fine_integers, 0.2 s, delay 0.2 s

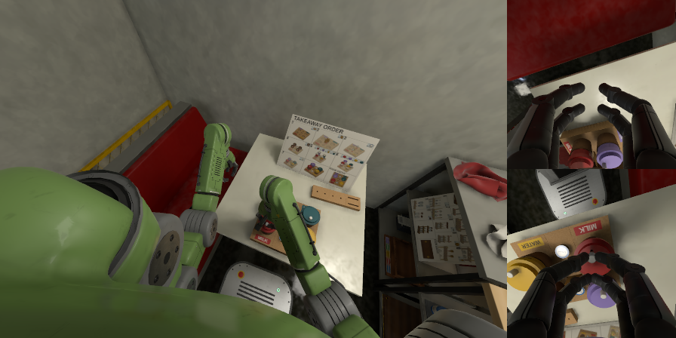R 333 37 147, 0 0 -100, 29 96 0, 6, tips 18 -10 147, 18 12 147, -18 5 145, -18 -6 145. L 474 286 155, 0 0 -100, 92 -39 0, 19, tips 19 18 147, 18 -18 147, -18 -18 147, -18 18 147. Base. Camera 101 25 821, 55 19 -82, 33 -95 0
33257,3667,14668,4685,31060,-53,637,1842,-1003,14682,1842,1234,14728,-1842,487,14535,-1842,-577,14523,47371,28592,15516,26162,17370,0,1943,1862,1780,14667,1842,-1763,14656,-1842,-1761,14684,-1842,1778,14661,0,0,0

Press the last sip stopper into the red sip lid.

33267,3687,13220,4692,31056,-14,0,1842,564,13987,1842,-1032,13696,-1842,-1218,13701,-1842,1106,13688,47394,28590,15497,26167,17374,1,1951,1862,1774,14668,1842,-1718,14656,-1842,-1793,14694,-1842,1736,14673,-5,4,0
